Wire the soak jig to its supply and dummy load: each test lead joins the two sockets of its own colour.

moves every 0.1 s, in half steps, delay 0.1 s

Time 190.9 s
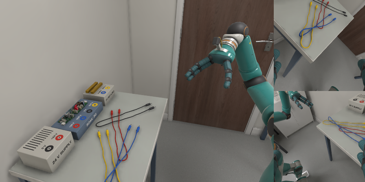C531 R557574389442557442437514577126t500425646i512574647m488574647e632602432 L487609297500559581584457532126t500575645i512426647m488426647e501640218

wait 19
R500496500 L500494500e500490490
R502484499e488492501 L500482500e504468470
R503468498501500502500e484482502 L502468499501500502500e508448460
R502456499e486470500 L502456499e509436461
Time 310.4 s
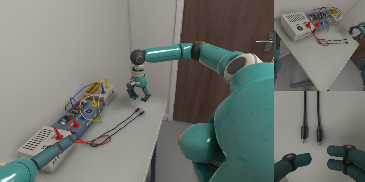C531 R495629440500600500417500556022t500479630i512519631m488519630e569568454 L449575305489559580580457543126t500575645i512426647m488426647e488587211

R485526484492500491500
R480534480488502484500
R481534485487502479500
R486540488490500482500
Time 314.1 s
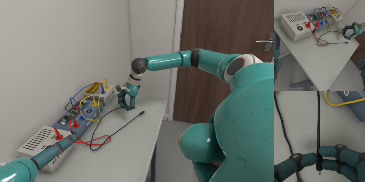C531 R475630425460591495446480582003t500488630i512508631m488510631e568576453 L449575305489559580580457543126t500575645i512426647m488426647e489587211

R444478480491534556500
R442478480488534559500
R440478481485534559500
R441478483484532557500
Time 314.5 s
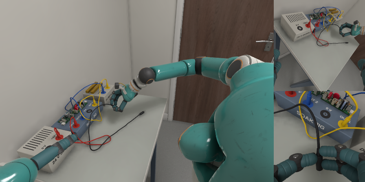C531 R462625421426567504480472594003t500488630i512508631m488510631e573586451 L449575305489559580580457543126t500575645i512426647m488426647e488587211

R444480486481532557500
R447482489480530558500
R446486494481530560500
R436490504483528559500
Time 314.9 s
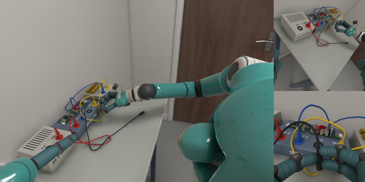C531 R450619418407532516512485598003t500488630i512508631m488510631e573611438 L449575305489559580580457543126t500575645i512426647m488426647e488587211

R426496510484522552500
R430504515491512529500e448544418
R444510518e453506472
R468506515e472496496
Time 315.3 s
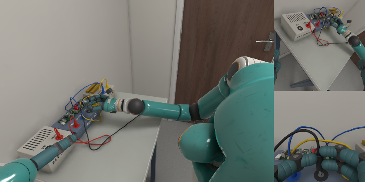C531 R435619421404507527527500596003t500488630i512508631m488510631e565630414 L448575305489559580580457543126t500575645i512426647m488426647e488587211

Re490498498
hold
hold
hold
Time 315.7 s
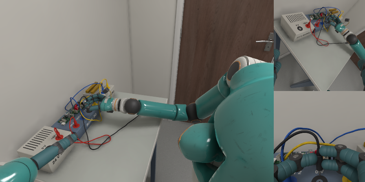C531 R433619422404506527527499596003t500488630i512508631m488510631e561630414 L449575305489559580580457543126t500575645i512426647m488426647e488587211

hold
hold
R500504497
R500508497501502501500
R501512499
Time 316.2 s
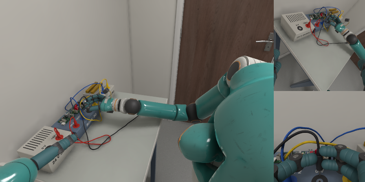C531 R433620422404506527527499596003t500488630i512508631m488510631e561630413 L449575305489559580580457543126t500575645i512426647m488426647e488587211

R501512499
R500512500
R500510500
R500510500
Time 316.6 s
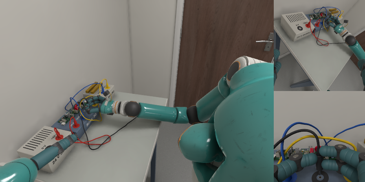C531 R433622422404506528528499596003t500488630i512508631m488510631e562632410 L449575305489559580580457543126t500575645i512426647m488426647e488587211

R500510500
R500510500
hold
hold
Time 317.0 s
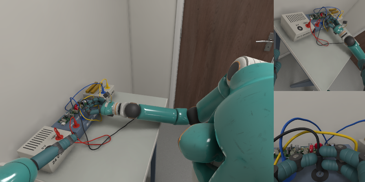C531 R433624422404506528528499596003t500488630i512508631m488510631e562632409 L449575305489559580580457543126t500575645i512426647m488426647e488587211

R500504500
R500510500
R503518500
R503524500500500500500e506506495
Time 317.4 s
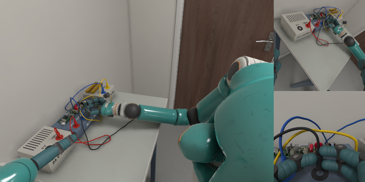C531 R433624422404505528528499596003t500488630i512508631m488510631e562633409 L449575305489559580580457543126t500575645i512426647m488426647e488587211

R500526500t500523481i500480486m500478486
R501528501
R501526501
hold
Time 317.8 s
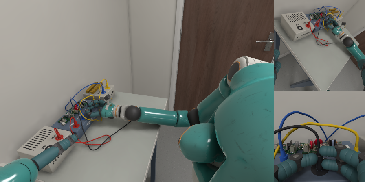C531 R433627422404504527527499596003t500489630i512508631m488510632e563634407 L449575305489559580580457543126t500575645i512426647m488426647e488588211

hold
hold
R501514501
R501504501
R500502500
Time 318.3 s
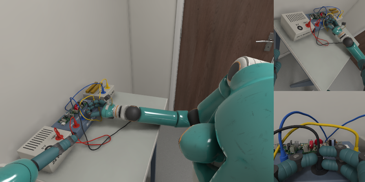C531 R433627422404504528527499596003t500489630i512508631m488510632e563634407 L449576305489559580580457543126t500575645i512426647m488426647e488588211

R500500500
R500498500
hold
hold
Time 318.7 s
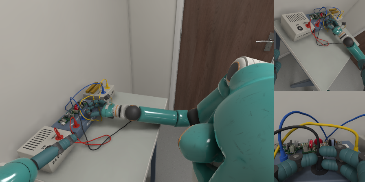C531 R433627422404505528528499596003t500489630i512508631m488510632e563633408 L448575305489559580580457543126t500575645i512426647m488426647e488587211

hold
R500500500t500523481i500480486m500478485
R500502500t500517487i500486490m500484489
Rt500504495i500499496m500497495
Rt500494500i500508499m500506498
R504502499t500493501i500510500m500507499
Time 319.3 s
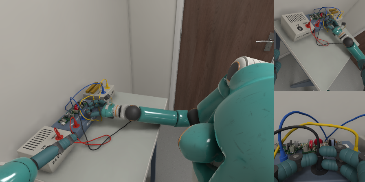C531 R433627422404505528528499596003t500488630i512508631m488510632e563633408 L449575305489559580580457543126t500575645i512426647m488426647e488587211

R511500498t500492501i500510501m500508500
R533496500t500496500i500504501m500504501
R556490503502500496500t500499499i500501500m500501500
R577488511508498476500e562462584
